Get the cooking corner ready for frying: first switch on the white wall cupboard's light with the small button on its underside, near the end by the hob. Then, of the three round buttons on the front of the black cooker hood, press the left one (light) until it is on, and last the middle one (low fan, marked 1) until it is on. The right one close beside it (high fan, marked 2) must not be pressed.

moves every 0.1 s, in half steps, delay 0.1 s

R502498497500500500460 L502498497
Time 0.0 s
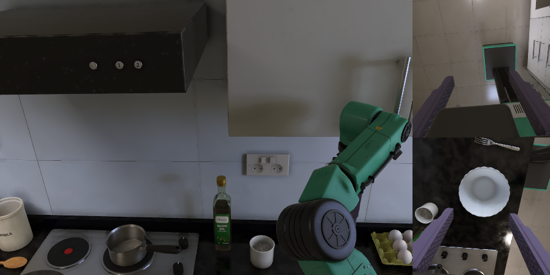C526 R577635421500600500490500400080e539592360 L483609246500600500510500600080e542584220

R496498500505498496460
R487498501512494489460
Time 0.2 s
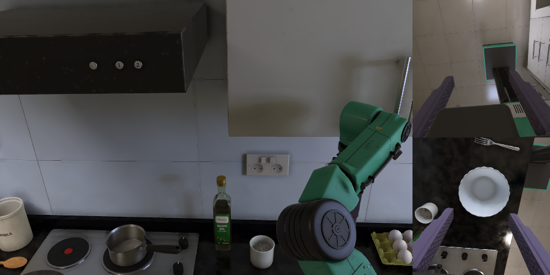C526 R576635421501600501491502400078e538592359 L483608246500600500510500600080e542584221

R479498503517490480460
R472496506521488475460
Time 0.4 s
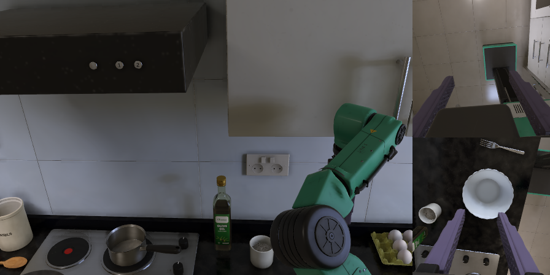C526 R574635422508599508495509401038e533594355 L483608246500600500510500600080e542584221

R470496507524486475462
R471496508524486475500 L504500498
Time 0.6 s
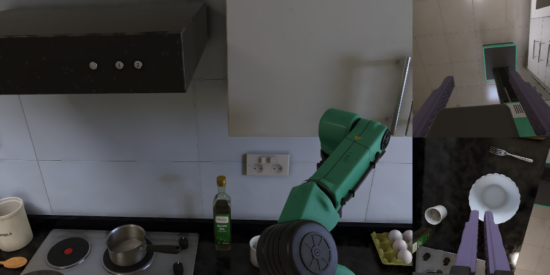C526 R570635423518597518502518402000e528598349 L482609246500600500510500600080e542584221

R473494509524486475500
R475494510524486475500
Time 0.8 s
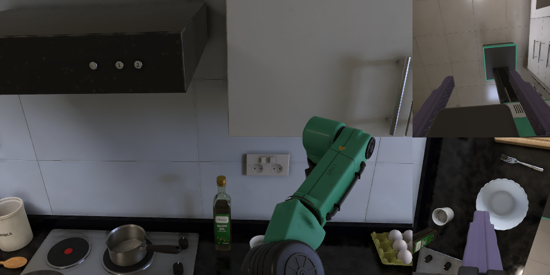C526 R567634424526593528509526404000e523602344 L482609246500600500510500600080e542584220

R476494511524488475500
R474492511524488475500
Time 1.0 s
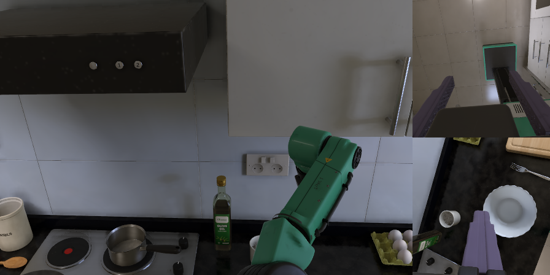C526 R564634426533587537517534407000e519606338 L483609246500600500510500600080e542584220

R474492511524486475500
R474492511524486475500e472558458
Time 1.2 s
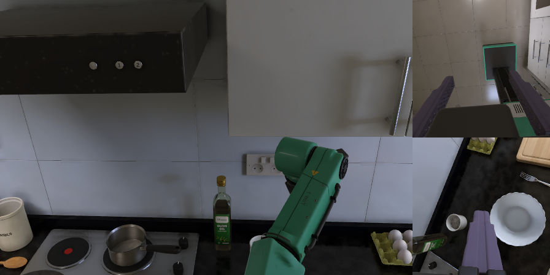C526 R560633427539579547525540412000e516611333 L483609246500600500510500600080e542584220

R475492513524486475500e469574470
R474490514524486475500e472584477
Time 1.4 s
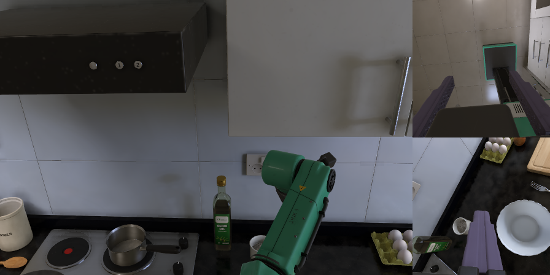C526 R557632428544570556534545417000e512619330 L483609246500600500510500600080e542584220

R476488515525488476500e478590483
R476488515525488476500e484590487
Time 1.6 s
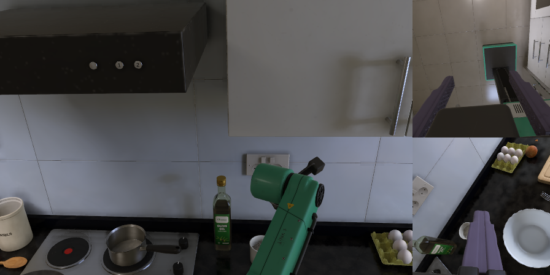C526 R554631430547560564542549424000e510629328 L483609246500600500510500600080e542584220

R477490516524486475500e490592493
R477488516524486475500e498590499
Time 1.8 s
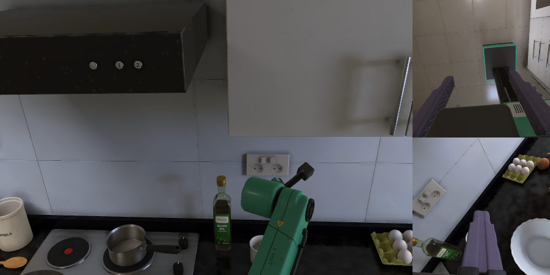C526 R551630432549549572551551431000e509639327 L483609246500600500510500600080e542584220

R477486516524486475500e505592503
R479486517524486475500e511592512
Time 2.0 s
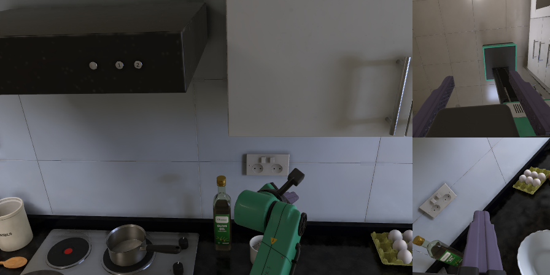C526 R548628434549537579560551438000e509649327 L483609246500600500510500600080e542584220

R480486520524488475500e517590514
R478486519524488475500e524588518
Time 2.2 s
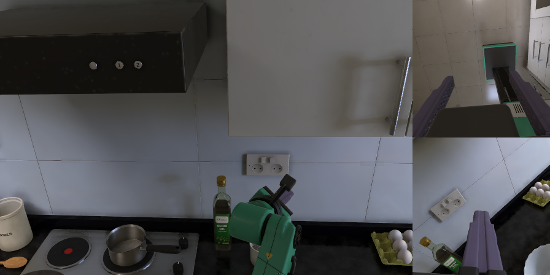C526 R545627436548525584567550446000e511659329 L483609246500600500510500600080e542584220

R478484519524486475500e532588523
R480482520525486473500e540586531
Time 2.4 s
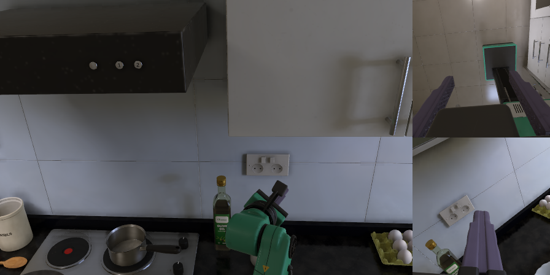C526 R542625438546513588575548454000e514669331 L483609246500600500510500600080e542584220

R481482521525486473500e541572524
R479482522524486475500e537554517
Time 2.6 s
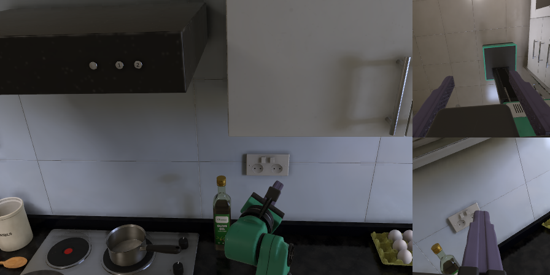C526 R540623440542499591582543462000e519677334 L483609246500600500510500600080e542584220

R480480520524486475500
R480480520524486475500
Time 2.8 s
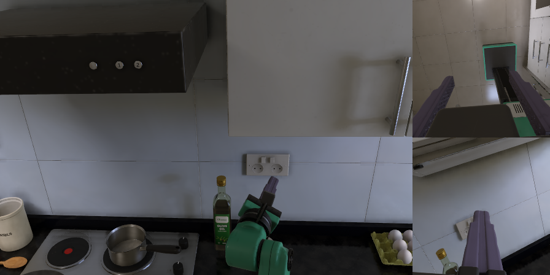C526 R537621443537488592588538470000e523682336 L483609246500600500510500600080e542584220

R481478521525486476500
R480478523526486474500
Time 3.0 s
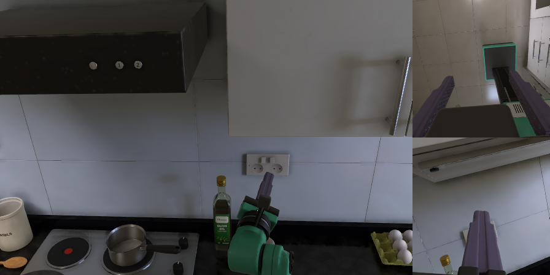C526 R535619445530476592592532478000e527686339 L483609246500600500510500600080e542584220

R482478524525486473500
R482478524524486475500
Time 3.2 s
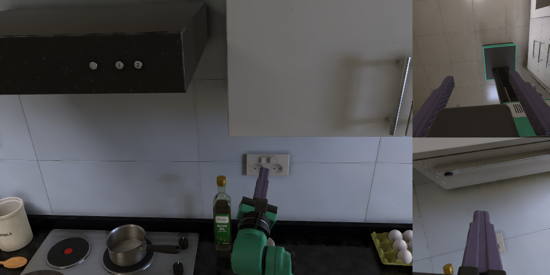C526 R532617448522464591596524486000e532691343 L483609246500600500510500600080e542584220

R482476524524486475500
R482476524525486473500
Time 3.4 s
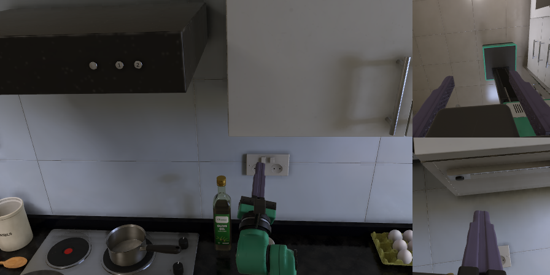C526 R530614451514454588599515492000e539694349 L483609246500600500510500600080e542584220

R485476523522486476500
R487478520519488479500
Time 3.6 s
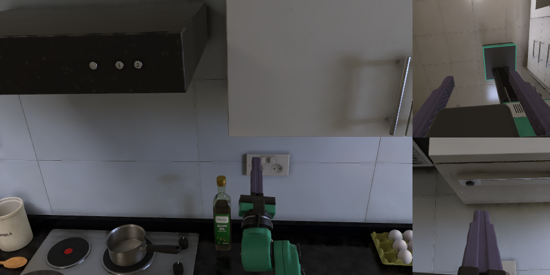C526 R528612454505446584600507498000e548697356 L483609246500600500510500600080e542584220

R492486512511492486500
R496494502
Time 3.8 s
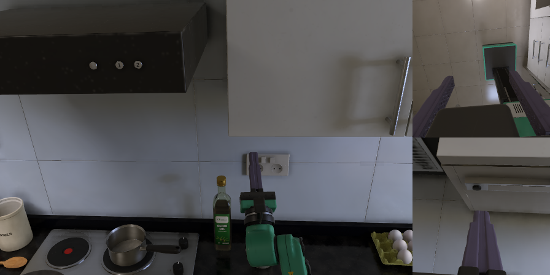C526 R527610456499442581600501502000e553697361 L483609246500600500510500600080e542584220

R499496497501498498500
hold
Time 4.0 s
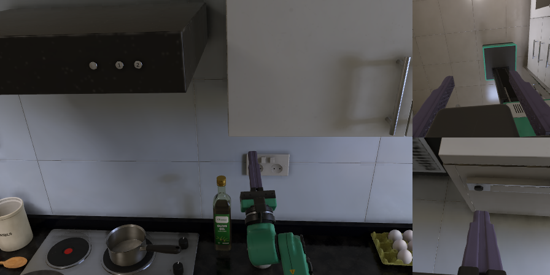C526 R526610456498441581600500502000e554697361 L483609246500600500510500600080e542584220

hold
hold
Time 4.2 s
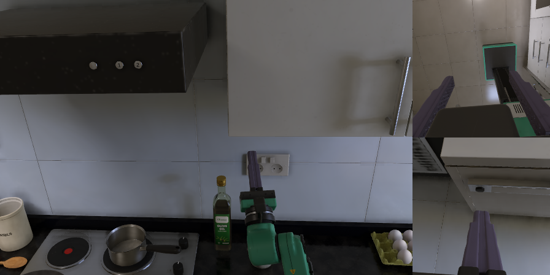C526 R526610456498441581600500503000e554697362 L483609246500600500510500600080e542584220

hold
hold
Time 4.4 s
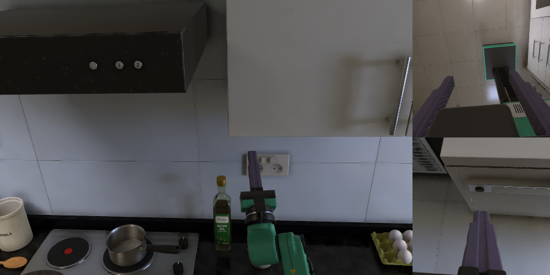C526 R527610456498441581600500503000e554697362 L483609246500600500510500600080e542584220

R507498497
hold
